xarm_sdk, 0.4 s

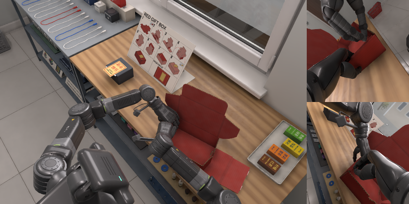R 480 84 98, 18 10 -98, 89 41 20, 0, tips 14 42 123, 22 51 125, 5 50 124, -13 51 122, -28 53 110. L 567 108 36, 13 -13 -98, 7 99 -12, 5, tips 16 -42 122, 20 -62 125, 4 -61 123, -12 -61 120, -28 -61 109. Base. Camera -34 -258 1115, 50 38 -78, 60 -80 -1
right.set_servo_cartesian([479.7, 84.1, 98.3, 168.2, -0.8, 114.8])
right.set_gripper_position(0)
right.move_thumb(14.4, 41.6, 123.1)
right.move_index(21.9, 51.4, 125.3)
right.move_middle(4.5, 49.8, 124.4)
right.move_ring(-12.7, 50.9, 121.7)
right.move_little(-28.0, 53.0, 109.6)
left.set_servo_cartesian([567.2, 108.2, 35.8, -172.9, 7.8, 177.0])
left.set_gripper_position(40)
left.move_thumb(16.0, -42.2, 121.8)
left.move_index(20.5, -62.5, 124.8)
left.move_middle(4.3, -61.0, 123.2)
left.move_ring(-12.3, -60.6, 120.1)
left.move_little(-27.9, -61.2, 108.8)
base.move(0.0, 0.0, 0.0)

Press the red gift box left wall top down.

right.set_servo_cartesian([483.3, 69.5, 122.3, 169.1, 0.1, 118.2])
right.move_thumb(14.4, 43.9, 122.5)
right.move_index(21.4, 50.4, 125.0)
right.move_middle(4.7, 49.5, 124.1)
right.move_ring(-12.7, 51.2, 121.8)
right.move_little(-27.5, 53.7, 109.6)
left.set_servo_cartesian([568.1, 109.1, 30.7, -172.9, 7.4, 177.1])
left.set_gripper_position(0)
left.move_thumb(19.0, -66.2, 109.8)
left.move_index(20.4, -49.4, 119.8)
left.move_middle(4.3, -51.0, 119.2)
left.move_ring(-12.2, -57.6, 119.1)
left.move_little(-26.9, -60.2, 108.8)
base.move(0.0, -0.1, 0.0)
